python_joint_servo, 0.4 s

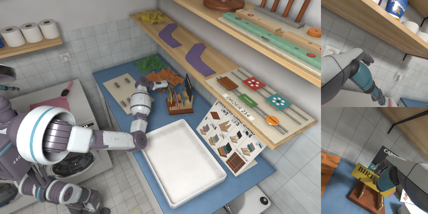R joints 38 30 -19 82 -25 -86 72, 785 -548 132, 19 -41 -89, 36 -82 45, 0, tips 25 68 144, 30 87 156, 7 86 154. L joints -22 32 39 126 46 -26 59, 501 545 292, 83 -42 -37, -54 -75 -37, 119, tips 21 14 152, 30 -130 154, 6 -130 154. Torso joints 569. Base. Camera -378 -734 1201, 67 14 -72, 20 -98 0
right.servo_j([0.670, 0.527, -0.323, 1.432, -0.436, -1.499, 1.253])
right.gripper.move(0.000)
right.move_thumb(0.025, 0.068, 0.144)
right.move_index(0.030, 0.087, 0.156)
right.move_middle(0.007, 0.086, 0.154)
left.servo_j([-0.384, 0.561, 0.674, 2.204, 0.797, -0.458, 1.023])
left.gripper.move(0.119)
left.move_thumb(0.021, 0.014, 0.152)
left.move_index(0.030, -0.130, 0.154)
left.move_middle(0.006, -0.130, 0.154)
torso.move(0.569)
base.move(0.000, 0.000, 0.000)

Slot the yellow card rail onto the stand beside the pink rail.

right.servo_j([0.571, 0.570, -0.294, 1.520, -0.421, -1.509, 1.268])
right.move_thumb(0.028, 0.083, 0.135)
right.move_index(0.029, 0.074, 0.153)
right.move_middle(0.007, 0.080, 0.152)
left.servo_j([-0.380, 0.561, 0.674, 2.203, 0.795, -0.460, 1.024])
left.move_thumb(0.021, 0.013, 0.152)
